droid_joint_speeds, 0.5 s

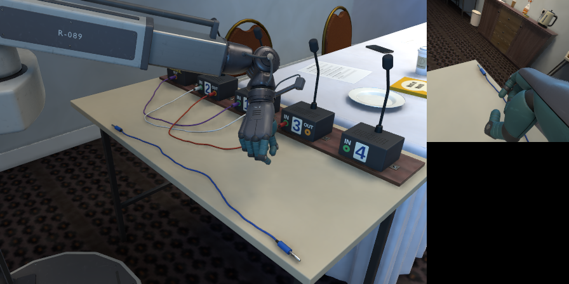R joints 13 77 142 -38 -88 133, 608 -255 102, 18 -18 -97, -71 -71 0, 10, tips 17 27 104, 18 69 105, 7 36 87, -9 32 78, -19 32 70. Torso joints 697. Base. Camera 230 -865 549, 32 81 -49, 93 -37 -1

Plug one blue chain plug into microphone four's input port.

[0.31, -0.05, 0.058, 0.09, -0.17, 0.33, 0.89, 0.000, 0.000, 0.000, 0.000, 0.000, 0.000, 0.000, 0.000, 0.000, 0.000, 0.000, 0.000, 0.000, 0.000, 0.000, 0.000, 0.000, 0.000, 0.000]
